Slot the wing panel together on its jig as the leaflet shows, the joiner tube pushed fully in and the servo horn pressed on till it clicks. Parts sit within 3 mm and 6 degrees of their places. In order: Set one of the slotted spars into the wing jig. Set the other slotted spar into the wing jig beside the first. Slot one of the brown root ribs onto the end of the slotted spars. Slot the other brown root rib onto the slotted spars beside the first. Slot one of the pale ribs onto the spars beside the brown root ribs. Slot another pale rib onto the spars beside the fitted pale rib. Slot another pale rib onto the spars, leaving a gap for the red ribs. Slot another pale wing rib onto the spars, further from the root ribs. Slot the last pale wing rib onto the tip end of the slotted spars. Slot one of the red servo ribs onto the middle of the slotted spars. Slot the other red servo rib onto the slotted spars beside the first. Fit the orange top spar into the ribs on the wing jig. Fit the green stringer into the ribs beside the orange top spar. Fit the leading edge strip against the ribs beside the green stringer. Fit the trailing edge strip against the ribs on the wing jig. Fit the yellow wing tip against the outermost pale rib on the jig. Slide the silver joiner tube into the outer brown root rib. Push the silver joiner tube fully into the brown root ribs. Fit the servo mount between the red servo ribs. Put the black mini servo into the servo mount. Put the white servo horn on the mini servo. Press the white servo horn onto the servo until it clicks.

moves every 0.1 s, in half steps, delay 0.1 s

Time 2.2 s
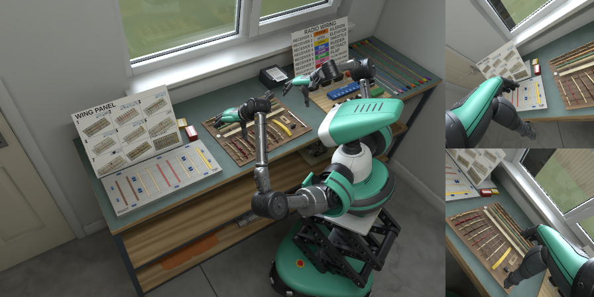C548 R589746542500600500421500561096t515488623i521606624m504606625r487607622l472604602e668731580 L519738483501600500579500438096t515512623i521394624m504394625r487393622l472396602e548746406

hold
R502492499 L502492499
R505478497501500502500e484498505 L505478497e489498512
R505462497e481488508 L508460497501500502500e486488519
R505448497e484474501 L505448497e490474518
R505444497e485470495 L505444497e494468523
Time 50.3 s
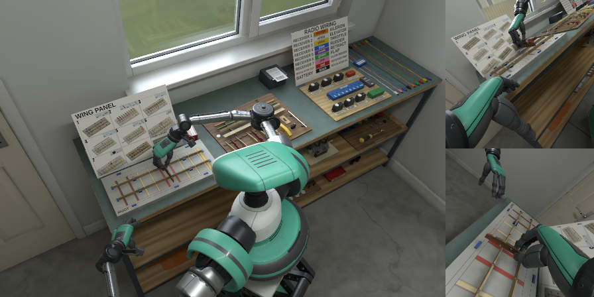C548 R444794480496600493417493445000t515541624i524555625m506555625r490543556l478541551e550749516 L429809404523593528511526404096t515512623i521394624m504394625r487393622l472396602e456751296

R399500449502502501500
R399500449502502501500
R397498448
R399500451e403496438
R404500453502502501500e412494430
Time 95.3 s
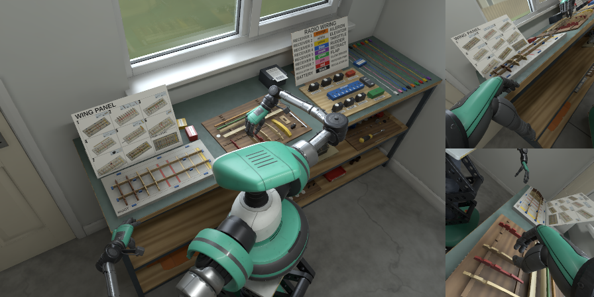C548 R547796536494600493418492444012t515534624i523560625m507560625r490540566l479539560e619739492 L429809404523593528511526404096t515512623i521394624m504394625r487393622l472396602e456751296

R503510503
hold
R500500500
hold
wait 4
R501516498
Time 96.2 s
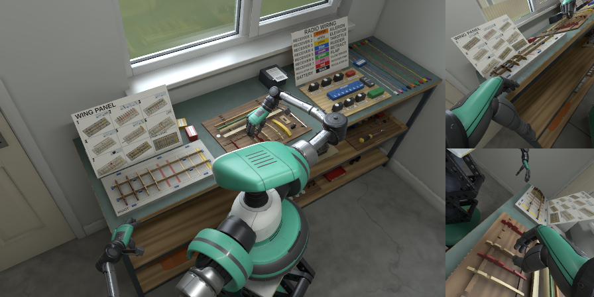C548 R548798537495600493418492444012t515534624i523560625m507560625r490540566l479539560e619739493 L429809404523593528511526404096t515512623i521394624m504394625r487393622l472396602e456751296

R501534498501498503500
R500536500
R500526500t500502500i500497500m500497500
Rt500504500i500495500m500494500
Ri500495500
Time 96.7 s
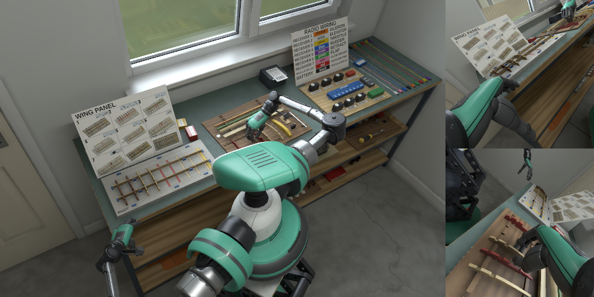C548 R548805536494600494418491443008t515535624i523558626m507558626r490540566l479539560e618740493 L429809404523593528511526404096t515512623i521394624m504394625r487393622l472396602e456751296

R498500499t500504500i500495500m500494500
Rt500504500i500495500m500495500
R500500500t499500500i500497500m499499499
Rt500506498i499498499m499497498r500500499l500500499
Rt501512495i499496497m499495496r500500497l501500497
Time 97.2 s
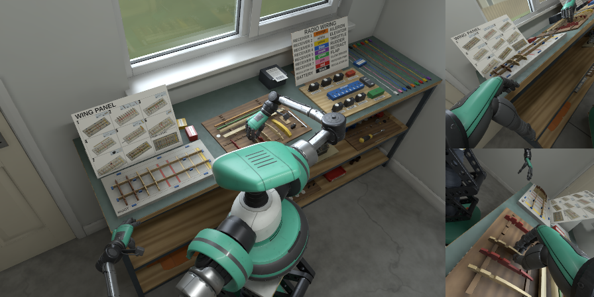C548 R548805536494600494418491443002t515537625i524553626m506554626r490540566l479539560e618740493 L429809404523593528511526404096t515512623i521394624m504394625r487393622l472396602e456751296

R500496500t502516494i499494497m499493496
R500478500r500500497l501501497
R500460500i498493497m500492496r500500497l501501497
R500460500
R500470500m500492497r500500497l500500498
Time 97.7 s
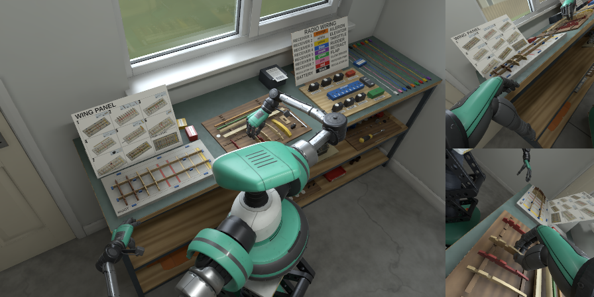C548 R548799536494600494418491443000t515539624i523553625m507553625r490540561l479540555e619739492 L429809404523593528511526404096t515512623i521394624m504394625r487393622l472396602e456751296

R500484500r500500497l500500498
hold
hold
Rr500501498l500501498
R497498497
R477490487
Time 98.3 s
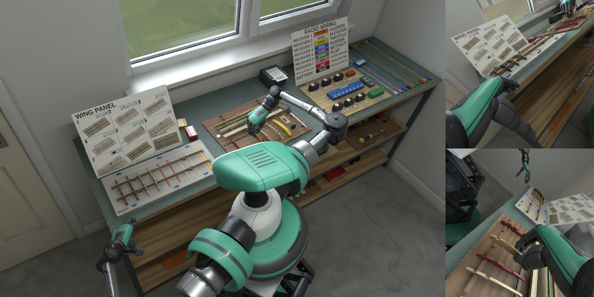C548 R548797536494600494418491443000t515539624i523554625m507553625r491540558l479540552e619739492 L429809404523593528511526404096t515512623i521394624m504394625r487393622l472396602e456751296

R453484477r499501499l500501499
R425486465
R407492456500502500500e482510521
R399498451r500502499
R397498450
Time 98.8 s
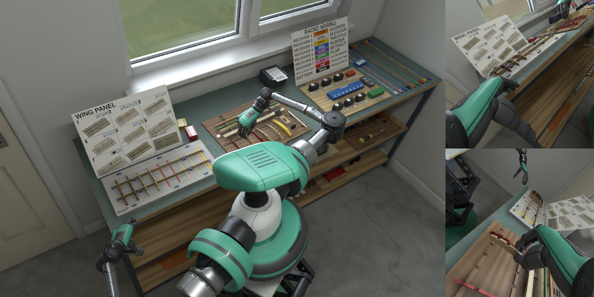C548 R534794529494600494418492443000t515539624i523554625m507553625r490541556l478542551e617740495 L429809404523593528511526404096t515512623i521394624m504394625r487393622l472396602e456751296

R397498450
R397498450502502501500
R397500450
R399500451
R399500451
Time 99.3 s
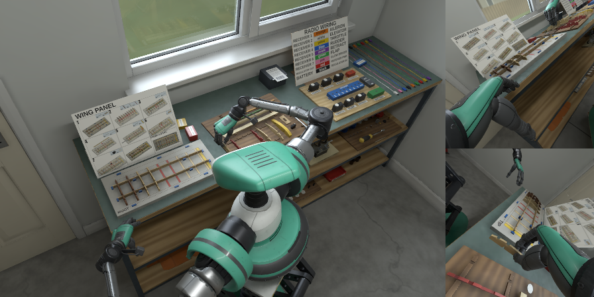C548 R505794514495600495417493444000t515539624i523554625m507553625r490543556l478542551e602743507 L429809404523593528511526404096t515512623i521394624m504394625r487393622l472396602e456751296

R397498450
R397498448
R399498449500502500500e416508534
R402500452e416506527
R409502457
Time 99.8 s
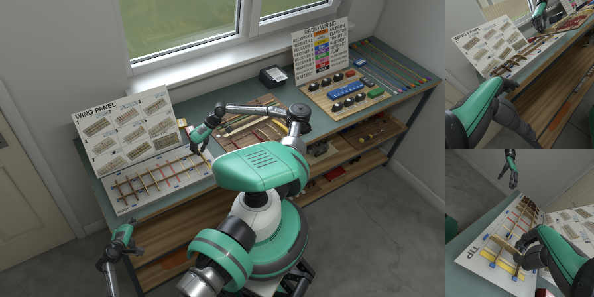C548 R481794501496600495417493444000t515539624i523554625m507553625r490543556l478542551e585746514 L429809404523593528511526404096t515512623i521394624m504394625r487393622l472396602e456751296

R431506467501502503500
R456506480
R478506490
R489504494
hold
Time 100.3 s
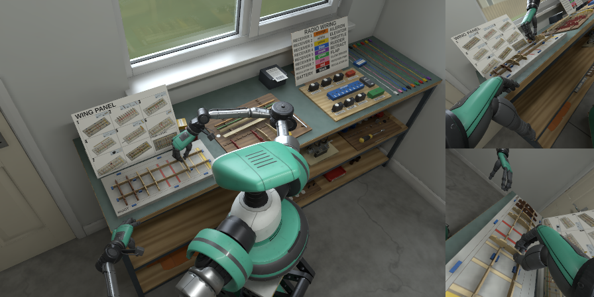C548 R465795493495600495417493445000t515539624i523554625m507553625r490543556l478542551e570748517 L429809404523593528511526404096t515512623i521394624m504394625r487393622l472396602e456751296

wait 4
R500500500
hold
hold
R501510498504498501500
R501520496508498501500
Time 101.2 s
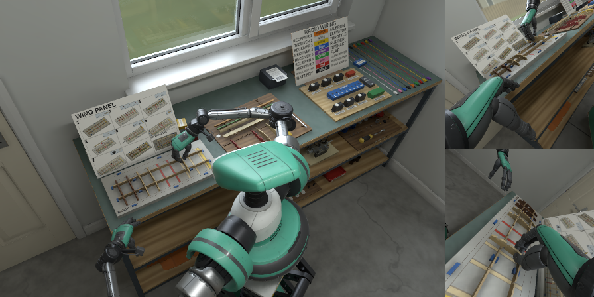C548 R465796493494600496417493445000t515539624i523554625m507553625r490543556l478542551e569748517 L429809404523593528511526404096t515512623i521394624m504394625r487393622l472396602e456751296

R501526496t501514495i499494498m499492496
R501524498
R500520500
R500516500
R500510500
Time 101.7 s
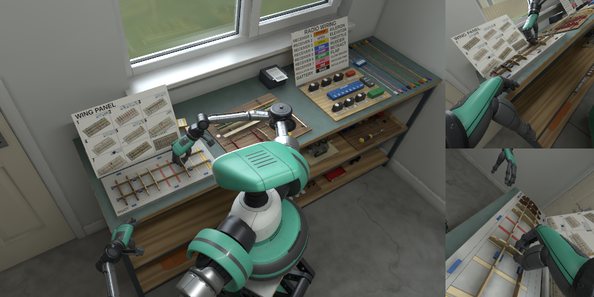C548 R465802492494600499417495444000t515539624i523554625m507553625r490543556l478542551e569750517 L429809404523593528511526404096t515512623i521394624m504394625r487393622l472396602e456751296

hold
hold
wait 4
Rt500507498i499497499m499496498
Rt501500500i500499500m500499500
Rt500499500i500501500m500501500
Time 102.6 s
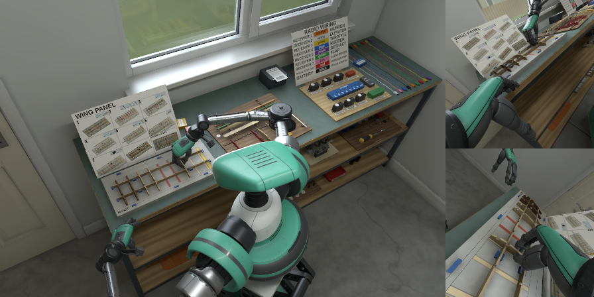C548 R465803492494600499417495445000t515539624i523554625m506553625r490543556l478542551e569750517 L429809404523593528511526404096t515512623i521394624m504394625r487393622l472396602e456751296

Rt500499500i500502500m500502500
Rt500498500i500503500m500503500
Rt500498500i500503500m500503500
Rt500497500i500503500m500503500
Rt500498500i500503500m500505500r500499502l500499501
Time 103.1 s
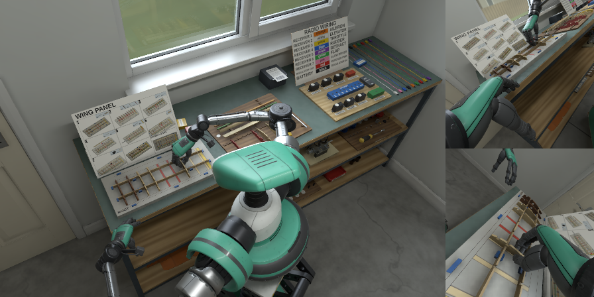C548 R465803492494600499417495445006t515536624i523557625m506556626r490543556l478542551e569750517 L429809404523593528511526404096t515512623i521394624m504394625r487393622l472396602e456751296

Rr500498506l500498505
Rr500499505l500499504
Rr500499503l501499506
Rt500499500r500498504
Rl501499504
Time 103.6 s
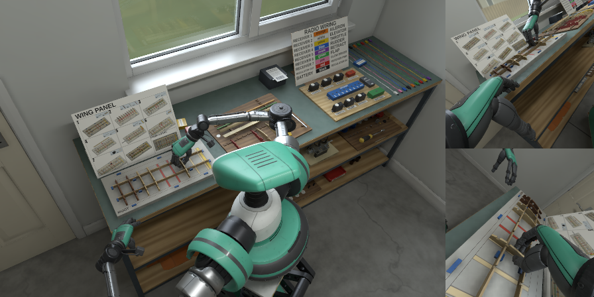C548 R465803492494600499417495445011t515534624i523560625m506561626r490541561l478540555e569750517 L429809404523593528511526404096t515512623i521394624m504394625r487393622l472396602e456751296

Rl500500502
R500494500r500500502l500500502
R500486500l500500501
R507470505r500501501
R517456511r500501501
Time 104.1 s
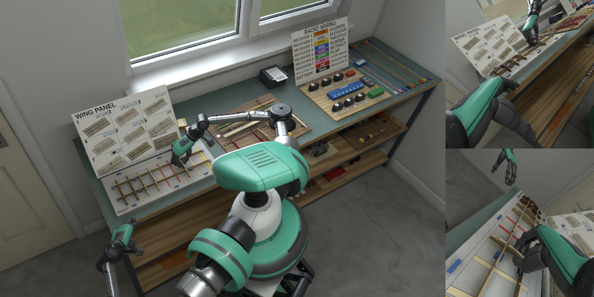C548 R465802492494600499417495444012t515533624i523560625m506561626r490539565l479539560e569750517 L429809404523593528511526404096t515512623i521394624m504394625r487393622l472396602e456751296

R541454521
R570464536
R589478547498498499500
R597492550
R599500550498500499500
